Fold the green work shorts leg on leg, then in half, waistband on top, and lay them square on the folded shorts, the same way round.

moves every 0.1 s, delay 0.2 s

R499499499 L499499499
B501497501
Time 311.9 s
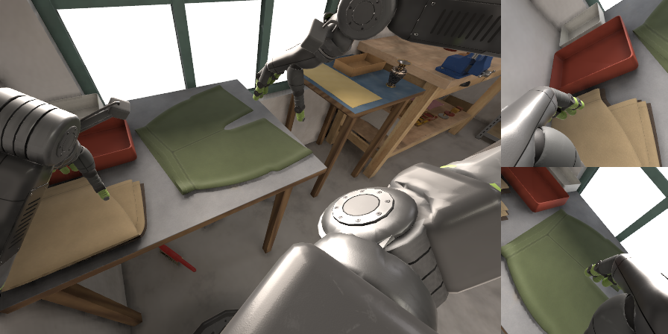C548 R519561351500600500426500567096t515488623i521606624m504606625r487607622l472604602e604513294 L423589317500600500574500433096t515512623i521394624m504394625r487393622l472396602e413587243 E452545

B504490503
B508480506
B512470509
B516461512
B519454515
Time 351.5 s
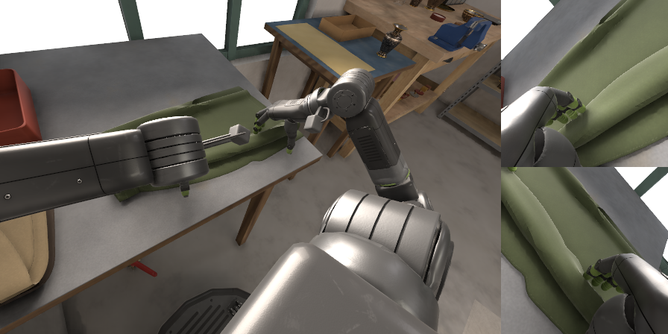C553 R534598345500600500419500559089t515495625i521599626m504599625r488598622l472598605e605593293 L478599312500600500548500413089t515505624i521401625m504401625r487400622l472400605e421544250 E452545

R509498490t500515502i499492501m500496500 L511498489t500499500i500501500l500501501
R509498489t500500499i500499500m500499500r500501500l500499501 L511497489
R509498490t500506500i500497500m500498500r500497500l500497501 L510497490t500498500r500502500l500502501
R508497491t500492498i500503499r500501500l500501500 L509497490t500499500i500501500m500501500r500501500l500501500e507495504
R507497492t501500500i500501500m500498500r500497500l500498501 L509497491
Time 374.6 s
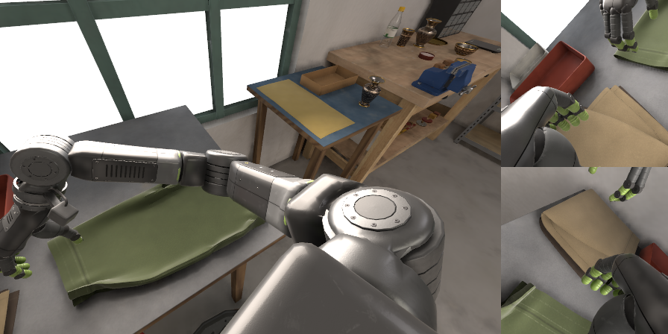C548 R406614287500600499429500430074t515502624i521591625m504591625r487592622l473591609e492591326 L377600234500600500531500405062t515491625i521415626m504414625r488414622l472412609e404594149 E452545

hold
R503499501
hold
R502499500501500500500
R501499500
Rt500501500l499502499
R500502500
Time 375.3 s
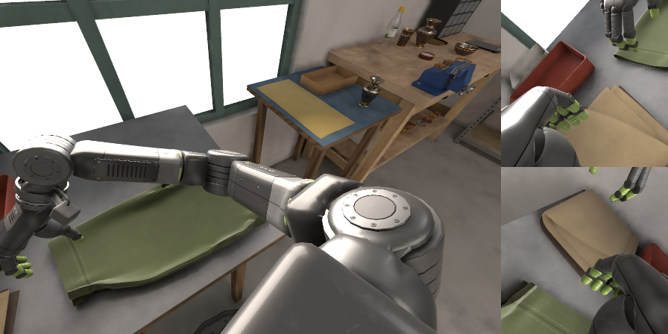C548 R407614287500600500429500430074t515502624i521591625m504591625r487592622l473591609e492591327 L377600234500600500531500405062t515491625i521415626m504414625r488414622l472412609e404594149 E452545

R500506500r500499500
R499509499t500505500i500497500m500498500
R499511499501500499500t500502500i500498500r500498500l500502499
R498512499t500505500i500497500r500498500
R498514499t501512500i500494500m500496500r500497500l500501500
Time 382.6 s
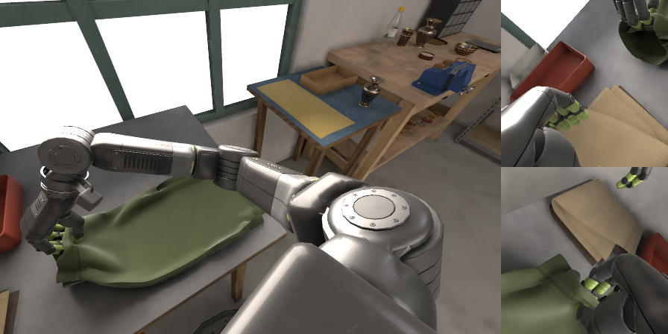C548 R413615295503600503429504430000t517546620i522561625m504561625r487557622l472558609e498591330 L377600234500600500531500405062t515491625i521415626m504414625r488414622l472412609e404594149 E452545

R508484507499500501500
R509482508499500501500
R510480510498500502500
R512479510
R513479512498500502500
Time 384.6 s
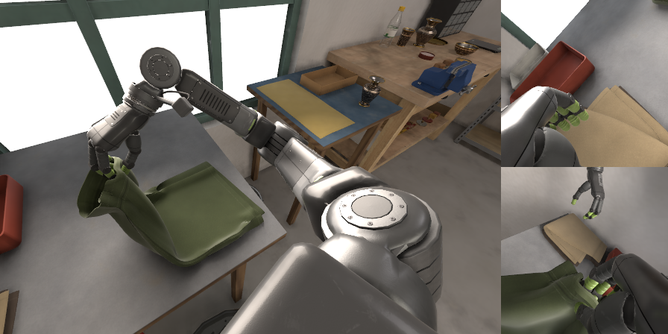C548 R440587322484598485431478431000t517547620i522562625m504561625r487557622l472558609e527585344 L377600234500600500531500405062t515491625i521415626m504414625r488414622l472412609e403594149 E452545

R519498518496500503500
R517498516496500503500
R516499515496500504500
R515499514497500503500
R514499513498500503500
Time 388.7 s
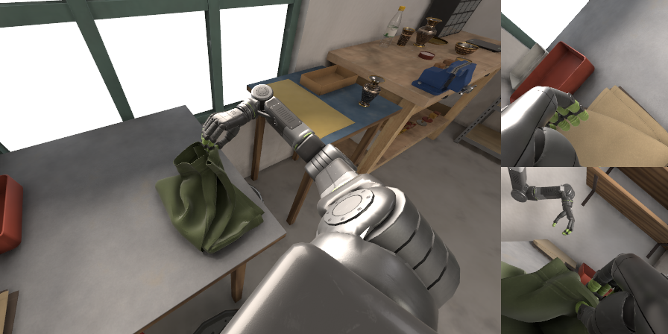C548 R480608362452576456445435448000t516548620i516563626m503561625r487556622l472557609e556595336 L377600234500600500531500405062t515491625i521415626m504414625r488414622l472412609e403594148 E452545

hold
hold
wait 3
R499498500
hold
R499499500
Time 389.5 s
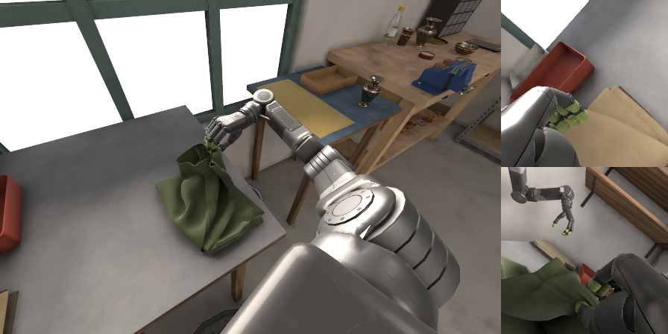C548 R481611363451575455446434449000t516548620i516563626m503561625r487556622l472557609e555596336 L377600234500600500531500405062t515491625i521415626m504414625r488414622l472412609e403594148 E452545

hold
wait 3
R500498499
R497494496501500499500
R495489494
R493485492502500498500
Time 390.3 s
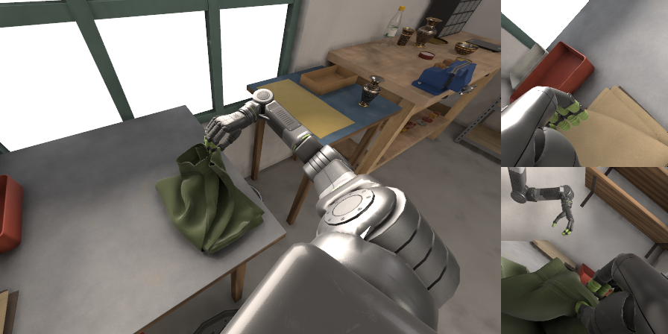C548 R481611363451575455446434449000t516548620i516563626m503561625r487556622l472557609e555596336 L377600234500600500531500405062t515491625i521415626m504414625r488414622l472412609e403594148 E452545

R492483491502500497500
R490483490503500497500
R489482489503500497500
R488482488503500497500
R488482487503500497500
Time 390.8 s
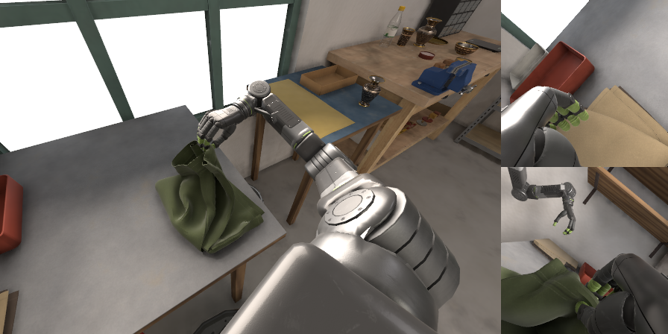C548 R477604359455578458443438446000t516548620i516563626m503561625r487556622l472557609e556595337 L377600234500600500531500405062t515491625i521415626m504414625r488414622l472412609e403594148 E452545

R487482486504499497500
R486482485504499496500r500499499
R484483483504499496500
R483484482504500496500
R482484481505500496500e493493506
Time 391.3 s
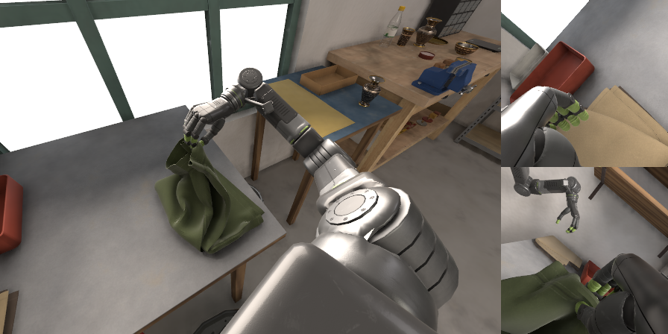C548 R471596353460584462440445442000t516548620i516563626m503561625r487555622l472557609e555593338 L377600234500600500531500405062t515491625i521415626m504414625r488414622l472412609e403594149 E452545

R481484480505500495500e491491507
R479485478505500495500
R478485477505499495500t504527483
R477487476505499495500
R476489475506499494500
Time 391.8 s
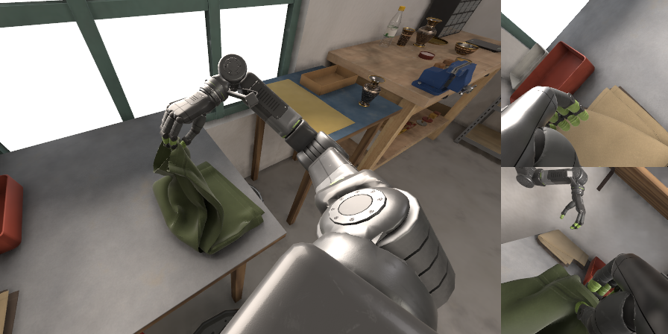C548 R460589343469590470436456437000t516548620i516563626m503560625r487555621l472557609e549589342 L377600234500600500531500405062t515491625i521415626m504414625r488414622l472412609e403594149 E452545

R476492475506500494500
R476495474506500495500
R475498474506500495500
R475499473506500494500
R475500474506500494500
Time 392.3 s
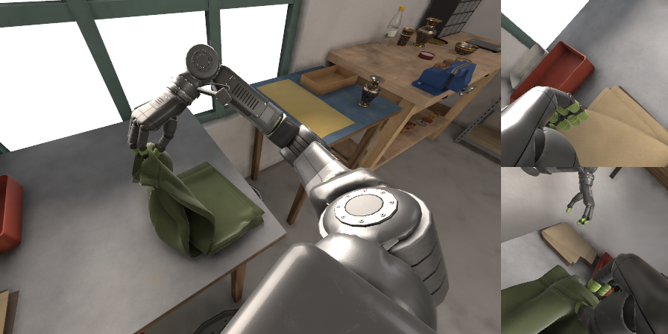C548 R450586332477595478433468433000t516547621i516563626m503560625r487555621l472557609e539587344 L377600234500600500531500405062t515491625i521415626m504414625r488414622l472412609e403594149 E452545

R475501474506500495500t504528483
R475502474506500495500
R476502474506500495500
R477503475506501495500
R478505476505501495500
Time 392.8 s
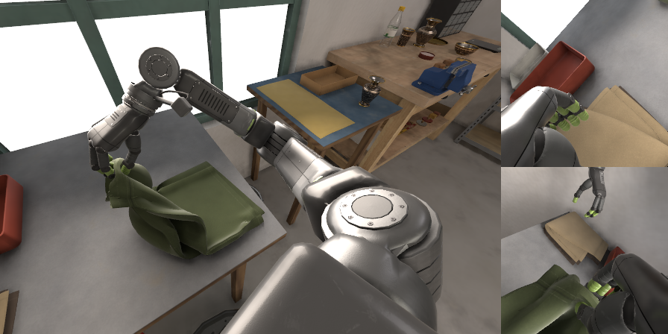C548 R438587320487598488431482430000t516547621i516563625m503560625r487555621l472557609e525585344 L377600234500600500531500405062t515491625i521415626m504414625r488414622l472412609e403594149 E452545

R478508477505500495500
R479512478505500495500
R480514479505500495500
R481516480505500496500
R483516481505500496500m501489495
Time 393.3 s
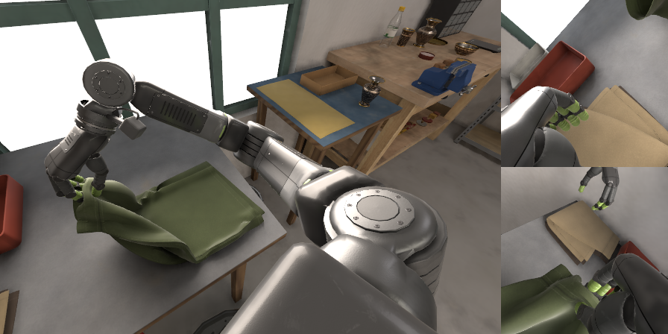C548 R426593308497600497429496429000t516547621i516563625m503560625r487555621l472557609e508583340 L377600234500600500531500405062t515491625i521415626m504414625r488414622l472412609e404594149 E452545

R485516483505500496500
R486516484504500497500
R487516485503500498500
R488516487502500498500
R489516488502500498500
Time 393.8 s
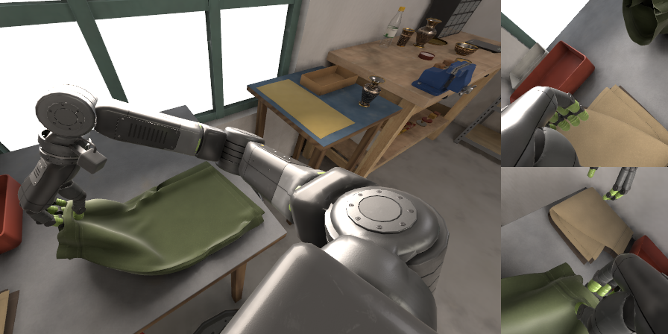C548 R418601300504600504429506429000t516547621i516563625m503560625r487555621l472557609e499584335 L377600234500600500531500405062t515491625i521415626m504414625r488414622l472412609e404594149 E452545

R490516489502500498500
R491516490503500498500
R493515491
R493515491502500499500
R494514492502500499500
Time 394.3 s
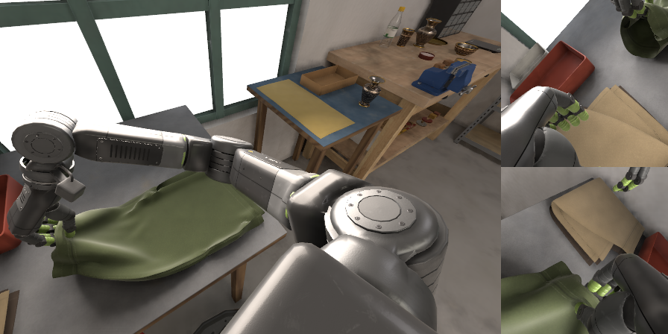C548 R413609295508599508430511430000t516547621i516562625m503560625r487555621l472557609e494585331 L377600234500600500531500405062t515491625i521415626m504414625r488414622l472412609e404594149 E452545

R495511494502500499500
R498507496
R500502499
hold
hold
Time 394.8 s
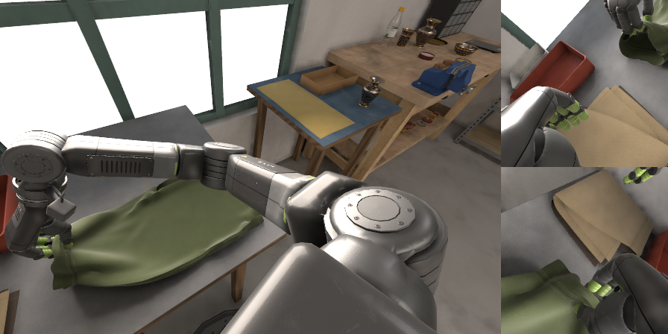C548 R410615292510599510430514430000t516547621i516562625m503560625r487555621l472557609e491587328 L377600234500600500531500405062t515491625i521415626m504414625r488414622l472412609e404594149 E452545

hold
hold
hold
R502499500
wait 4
R500501499501500499500
R499505498
R498508497502500498500
R498510497502500498500
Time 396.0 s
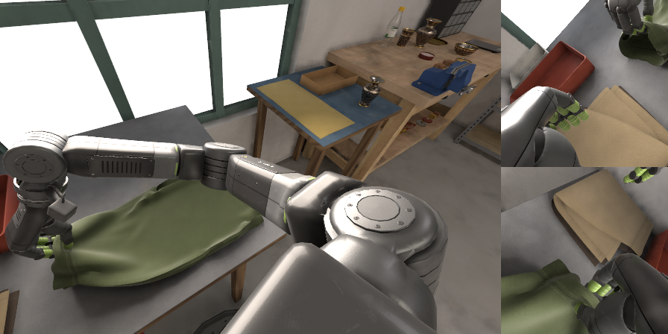C548 R410616292510599511430515430000t516547621i516562625m503560625r487555621l472557609e490587327 L377600234500600500531500405062t515491625i521415626m504414625r488414622l472412609e404594149 E452545

R497511496503500497500
R497513496503501497500
R497514495504500497500
R497515496504500497500
R498515496503500497500
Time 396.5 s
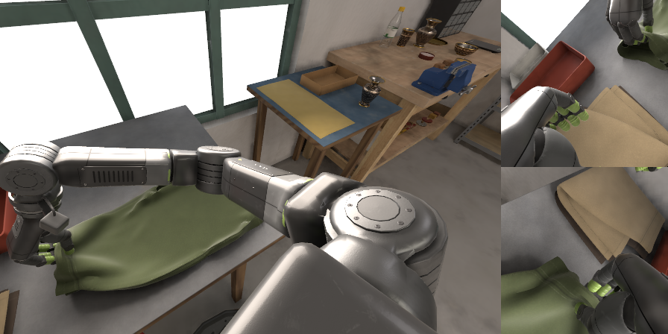C548 R409621291514598515431520431000t516547621i516562625m503560625r487555621l472557609e488587325 L377600234500600500531500405062t515491625i521415626m504414625r488414622l472412609e404594149 E452545

R498514497503500497500
R498513497503500498500
R498512497503500498500
R499510497502500498500
R500508498502500498500t504526485i504477491m502490496
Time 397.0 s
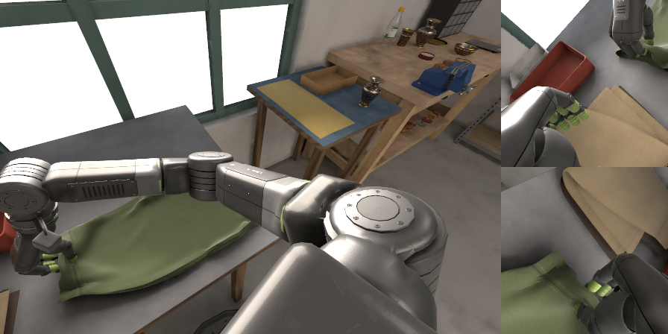C548 R407629289520596520432528432000t516547621i516562625m503560625r487555621l472557609e484588321 L377600234500600500531500405062t515491625i521415626m504414625r488414622l472412609e404594149 E452545

R499504499501500500500t503520490i504481494m502492497
R498501498t501517491i502483494m501493497
R498499497499500501500t498511495i498486495m500496498r500501500l500501500
R498498497498500501500t497498501i499493498m500499500r500504500l500504500
R498498497498500502500t496486503i500500499m500504501r500508500l500507500
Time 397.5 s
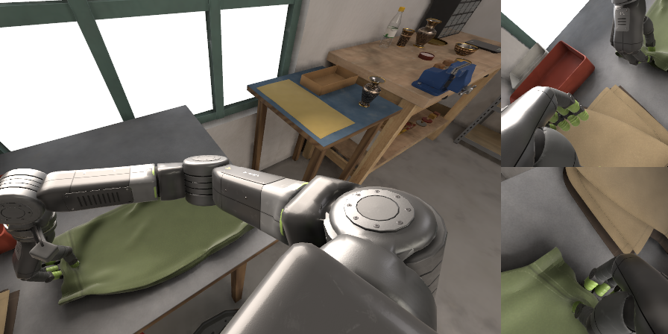C548 R406632289521595522433531433000t519546621i522562626m504558625r487555621l472557609e483589319 L377600234500600500531500405062t515491625i521415626m504414625r488414622l472412609e404594149 E452545

R498498497i500499500m500503501r500505500
R499498497499500502500t497483502i500505500m500508500r500507500l500508500
R499498498t499493501i500502500m500502500r500501500l500502500
R499498498498500501500t500493500i500506500m500506500r500506500l500506500
R499498498498500501500t501500500i500502500m500501500r500502500l500502500
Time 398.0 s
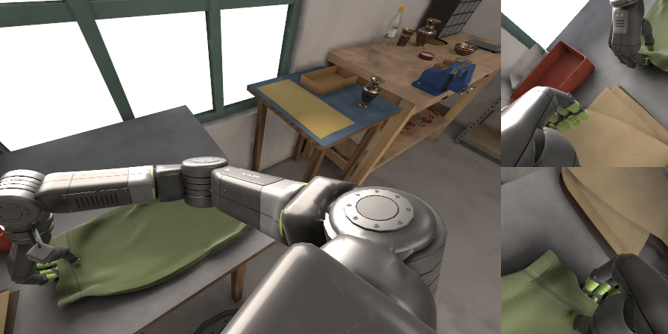C548 R405632287519596520432528432015t515532624i521562626m504562625r487562621l472564609e483589319 L377600234500600500531500405062t515491625i521415626m504414625r488414622l472412609e404594149 E452545

R499498498t500495500i500507500m500506500r500508500l500507500
R500498498499500502500t500499500i500502500m500501500r500502500l500502500
R500497499t500493500i500507500m500507500r500507500l500507500
R500498499499500502500t500499500i500501500m500501500r500501500l500501500
R500497499499500501500t500493500i500506500m500506500r500506500l500506500
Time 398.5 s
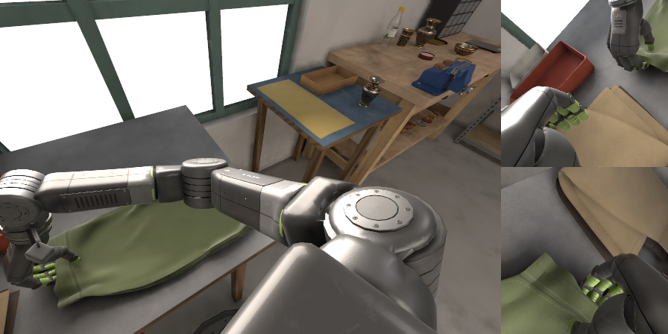C548 R403631286518597518432525431029t515525625i521569625m504569625r487570621l473571609e483589318 L377600234500600500531500405062t515491625i521415626m504414625r488414622l472412609e404594149 E452545

R501498499498500501500t500499500i500501500m500501500r500501500l500501500e501498502
R501497499t500493500i500506500m500507500r500506500l500506500
R501497500499500502500t500499500i500501500m500501500r500501500l500501500
R501496499498500503500t500493500i500506500m500506500r500506500l500506500
R502496500497500503500t500499500i500501500m500501500r500501500l500501500
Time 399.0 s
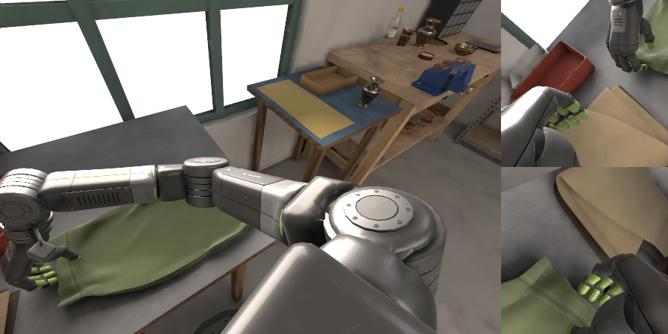C548 R403631285516597516431522431041t515519625i521575626m504575625r487575621l473578610e483589319 L377600234500600500531500405062t515491625i521415626m504414625r488414622l472412609e404594149 E452545

R502495500496500503500t500493500i500506500m500507500r500507500l500506500
R503495500496500504500t500499500i500501500m500501500r500501500l500501500
R503494500496500504500t500494500i500506500m500506500r500506500l500506500
R503493500496500504500t500499500i500502500m500501500r500501500l500501500
R503491499497500504500t500493500i500507500m500507500r500507500l500506499
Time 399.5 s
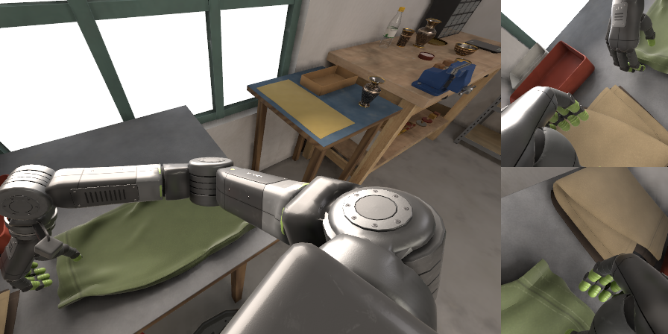C548 R403629285510599510430514430052t515514625i521580626m504580626r487581621l473583610e487591321 L377601234500600500531500405062t515491625i521415626m504414625r488414622l472412609e404594149 E452545

R504492499497500503500t500498500i500502500m500502500r500502500l500501499
R504492498497500503500t500493500i500507500m500507500r500507500l500503500
R504492498t501497500i500502500m500502500r500502500l500503500
R505491498498500502500t501495500i500505500m500505500r500505500
R506490498i500502500m501502500r500502500l500503499
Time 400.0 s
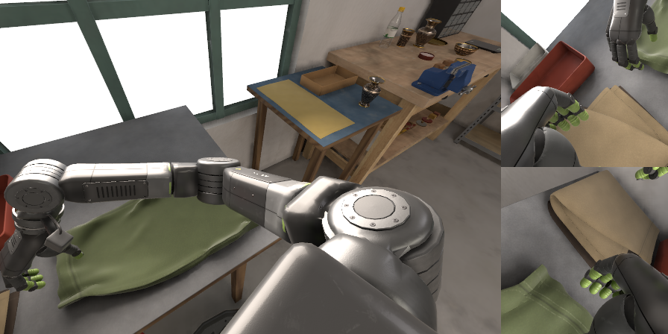C548 R404626284505600506429507429062t514508625i521586626m504586626r487586621l473587609e489592322 L377601234500600500531500405062t515491625i521415626m504414625r488414622l472412609e404594149 E452545

R508489498498500501500
R508488497498500501500i500501500r500499500l500501500
R509488496498500502500t500505500i500498500m500498500
R509488496t500501500i500499500m500499500
R510488496499500502500t500504500i500498500m500498500
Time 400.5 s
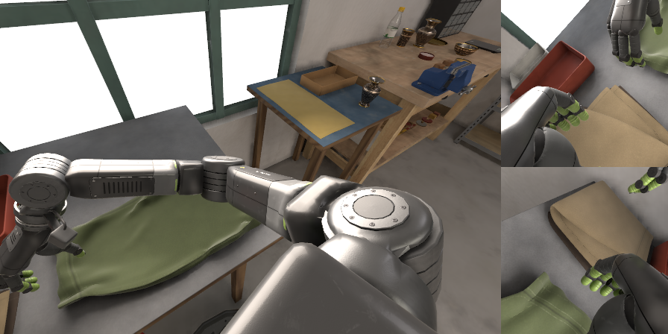C548 R407621283502600502429503429071t515504625i521590626m504590626r487590621l473591608e492593325 L377601234500600500531500405062t515491625i521415626m504414625r488414622l472412609e404594149 E452545

R509487496t500513499i500493500m500496499
R507492497499500501500t500499500i500499500m499500500
Ri500501500m500501500
hold
Rm500501500
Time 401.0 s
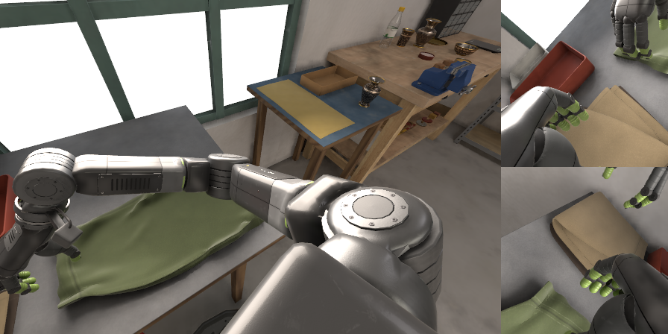C548 R410616281500600501429501429057t516513625i521585626m504586625r487589621l473591609e493593326 L377601234500600500531500405062t515491625i521415626m504414625r488414622l472412609e404594149 E452545

hold
R502500500t500498500i500501500m500501500r500501500l500501500
R503502498
R503506497t500497500i500503500m500502500r500502500l500502499
R504508496501500499500m500502500
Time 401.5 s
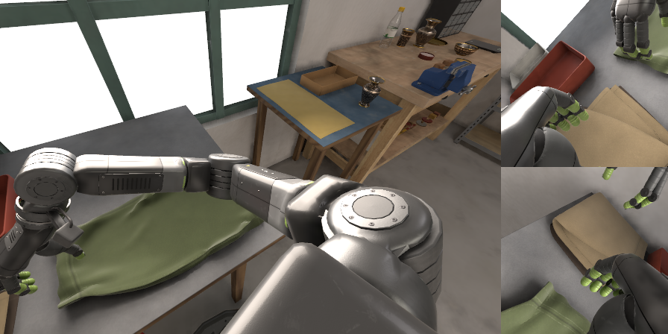C548 R410617281500600501429500429069t515505625i521588626m504589625r487590621l473591609e494593326 L377601234500600500531500405062t515491625i521415626m504414625r488414622l472412609e404594149 E452545

R504510495t500497500i500504500m500503500r500503500l499504499
R504511495501500499500m500503500
R504513495501500499500t500496500i500503500m500504500r500504500l499505498
R504513496
R503513497i500503500m500503500r500503500l500503499
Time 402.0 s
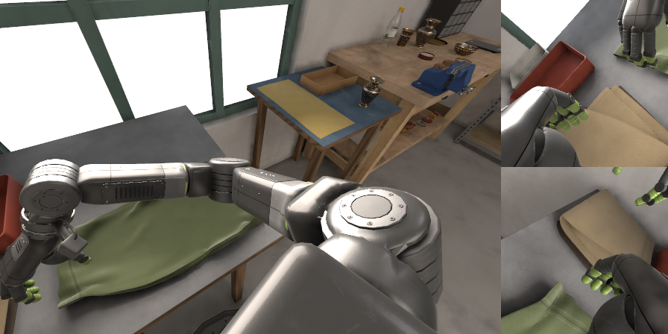C548 R411622279501600502429502429076t515501625i521593626m504592625r487593622l472594607e494595325 L377601234500600500531500405062t515491625i521415626m504414625r488414622l472412609e404594149 E452545

R502514499500500499500
R501514500t500499500
R501514500501500500500m500501500
R501512500r501501500
R502512501t500499500
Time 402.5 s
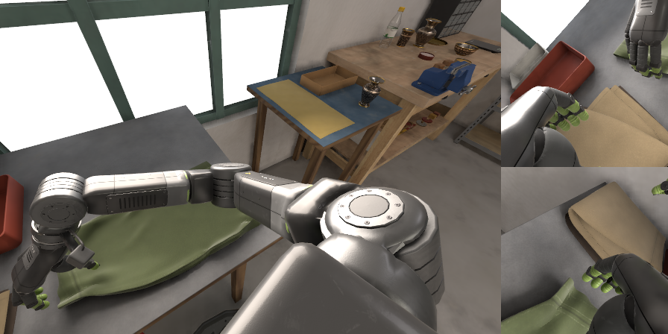C548 R412629278503600503429504429083t515498625i521596626m504596625r487596622l472597606e495598324 L377601234500600500531500405062t515491625i521415626m504414625r488414622l472412609e404594149 E452545

R501510501
R501509500
R501506500
hold
Rm500501500
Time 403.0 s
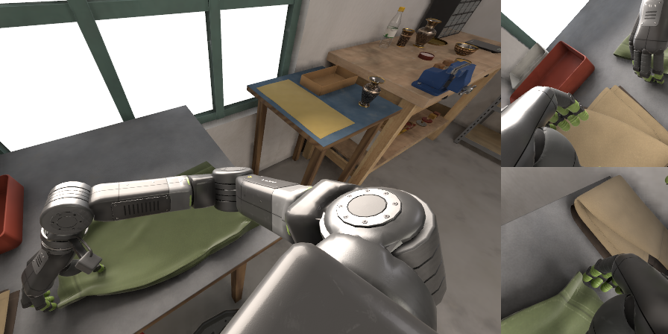C548 R412634278502600503429504429084t515497625i521596626m504595625r488597622l472597606e497600323 L377600234500600500531500405062t515491625i521415626m504414625r488414622l472412609e404594149 E452545

Rt500501499m500501500
hold
Ri500499500m500499501r500498500l500498501
R502501501t500504501m500498501r500495500l500496502
R503501502t500512501i499495500m500495500r500493500l500494502
R504501503500500500500t501525501i499488501m500491500
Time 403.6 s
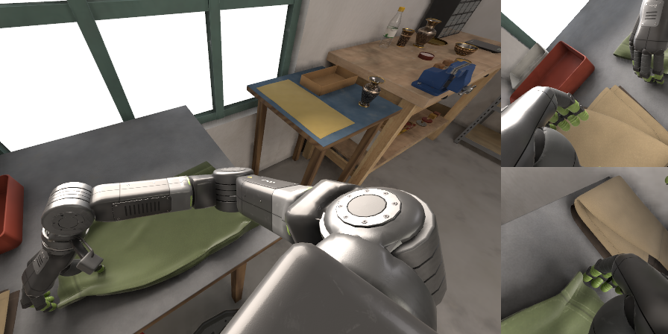C548 R412634278502600503429503429084t515497624i521595626m504596625r488596622l472596606e497600323 L377601234500600500531500405062t515491625i521415626m504414625r488414622l472412609e403594149 E452545

R504501503499500500500t501528500i499486501m500490500
R504501503t502536494i500480499m500488499r500496500l500497501
R504502502t502533492i500482498m500488499r500493500l500494501
R503502501t502528491i500482496m500484498r500489500l500490501
R503501501t501513495m500486499r500489500l500491500
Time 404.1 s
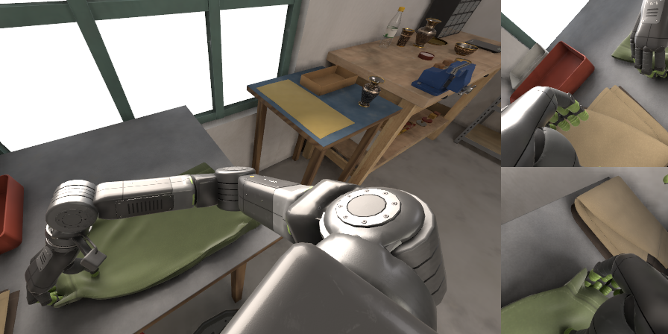C548 R413634279502600503429503429039t516526624i520577626m504583625r488588622l472590609e498601323 L377600234500600500531500405062t515491625i521415626m504414625r488414622l472412609e403594149 E452545

R503500502t500498501i500498499m500494500r499494500l500495500
R504499502t499486504i500505501m500501501r500496500l500496500
R504499503t498473506i501514502m500510502r500503500l500503500
Rt498480505i501506502m500503501r500497500l500496500
R503500503t499479503i501507501m500505501r500502500l500502500
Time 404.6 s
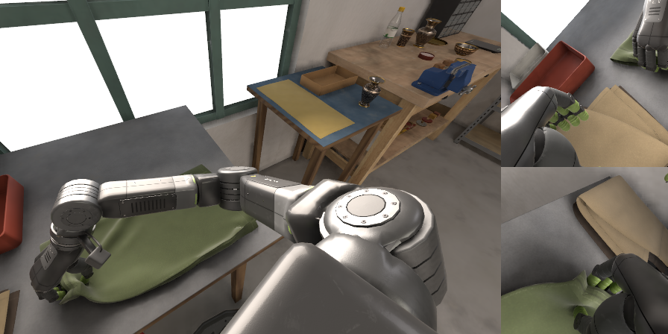C548 R414635280502600502429503429016t516538620i520567624m504571624r487577622l473580609e499601324 L377601234500600500531500405062t515491625i521415626m504414625r488414622l472412609e404594149 E452545

R504501503i500499500m500499500r500498500l500498500
R504501504t500488501
R504501504t500499501i500497500m500497500r500497500l500498500
R503501504t501509499m500498499r500494500l500494500
R504502503t502525495i499490498m500495498
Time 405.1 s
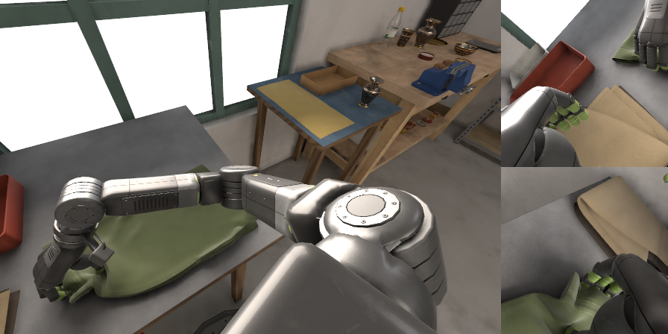C548 R415634281502600502429503429046t514514625i521575625m504576625r488576622l473579609e501601325 L377601234500600500531500405062t515491625i521415626m504414625r488414622l472412609e404594149 E452545

R503502503t504538487i499482495m500491497r500495500l500495500
R503501502t504540484i499479494m500489497r500497500l500496500
R503500503i500484495m500489498r500496500l500495500
Rt502518492i500486496m500492499r500494500l500494500
R503500503i500484496m500492499r500494500l500494500
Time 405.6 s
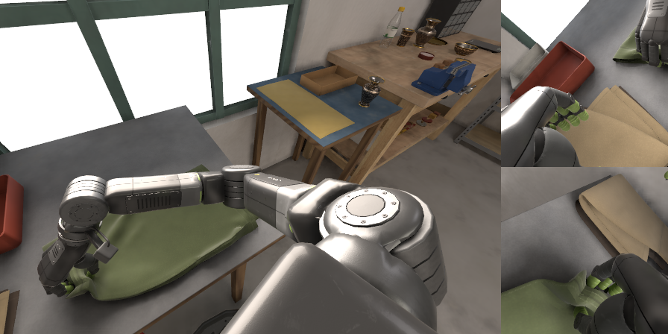C548 R416635282502600502429503429006t517544617i520563623m504567623r488570622l473573609e502601325 L377600234500600500531500405062t515491625i521415626m504414625r488414622l472412609e403594149 E452545

R504500502t502518492i499483495m501492499r500494500l500494500
R504500503t502519490i499481494m501491498r500495500l500494500
R504501503t502520489i499481493m501491497r500495500l500495500
R504501503t503521489i499479493m500490497l500496500
R504501503t503522488r500497500
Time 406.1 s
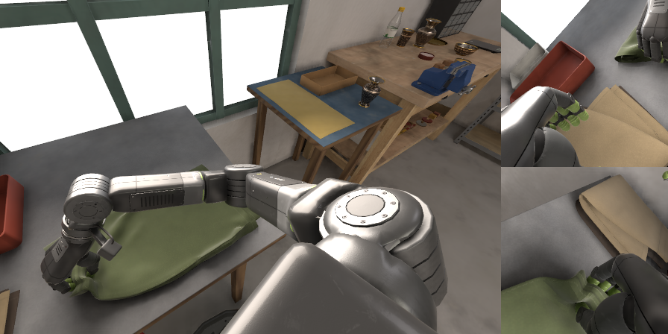C548 R417634283501600502429502429001t517546618i521563624m504562624r488562622l472564610e503601326 L377601234500600500531500405062t515491625i521415626m504414625r488414622l472412609e404594149 E452545

R504501503t503523488r500497500l500497500
R504501503t503524487i500478491m501490496
R504501503i501477491m501489496r500497499l500497500
R504501503t504525486
hold
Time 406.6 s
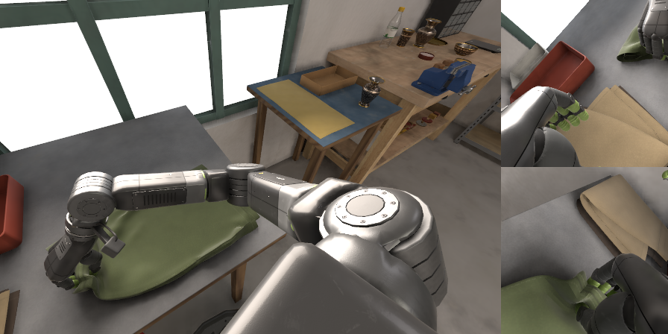C548 R418634284501600502429502429000t516546619i519563625m504561625r488558622l472560610e504601327 L377600234500600500531500405062t515491625i521415626m504414625r488414622l472412609e403594149 E452545

R502501501i497477491m500488495r500498500l500498500
Rt502526485r500498500
Rr500498500
Ri498476490m501488495r500498500
Rl500499499
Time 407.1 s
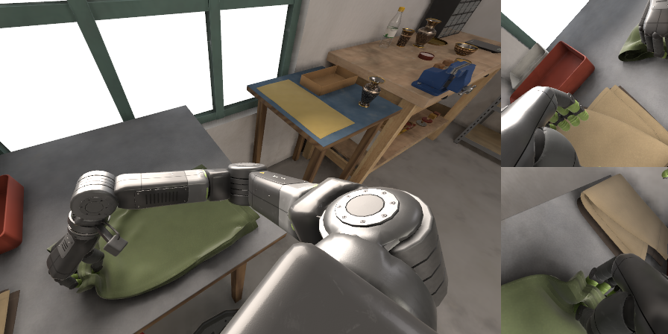C548 R419634285501600502429502429000t518546620i522562626m503560625r487556622l472558610e505601327 L377600234500600500531500405062t515491625i521415626m504414625r488414622l472412609e403594149 E452545

hold
Ri499475490
Rl500499500
R501500500
R500496499t504527484m502488495r500499500
R500492498
R499487497
